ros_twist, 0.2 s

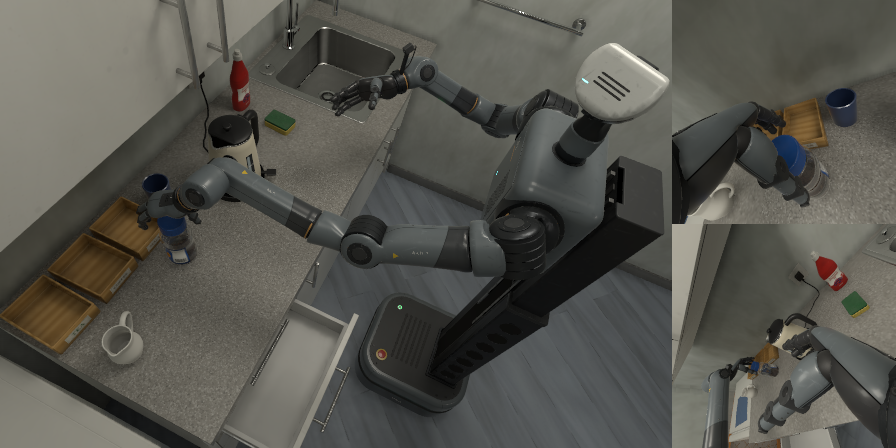R 539 -99 1239, 13 99 -8, 89 -15 -42, 96, tips 17 -13 122, 29 106 124, 6 107 125, -18 107 121. L 811 344 1080, 9 -10 -99, -93 -37 -5, 96, tips 17 11 123, 29 -103 124, 6 -104 125, -18 -104 121. Camera 301 746 1950, 14 -55 -82, -90 -41 12

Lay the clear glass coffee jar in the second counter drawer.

right_twist: {linear: {x: 0.000, y: 0.000, z: 0.000}, angular: {x: 0.00, y: 0.00, z: 0.00}}
right_gripper: {position: 0.096}
right_thumb: {thumb_x: 0.000, thumb_y: 0.000, thumb_z: 0.000}
right_index: {index_x: 0.000, index_y: 0.000, index_z: 0.000}
right_middle: {middle_x: 0.000, middle_y: 0.000, middle_z: 0.000}
right_ring: {ring_x: 0.000, ring_y: 0.000, ring_z: 0.000}
left_twist: {linear: {x: -0.010, y: 0.018, z: -0.002}, angular: {x: -0.39, y: -0.36, z: 0.42}}
left_gripper: {position: 0.096}
left_thumb: {thumb_x: 0.000, thumb_y: 0.000, thumb_z: 0.000}
left_index: {index_x: 0.000, index_y: 0.000, index_z: 0.000}
left_middle: {middle_x: 0.000, middle_y: 0.000, middle_z: 0.000}
left_ring: {ring_x: 0.000, ring_y: 0.000, ring_z: 0.000}
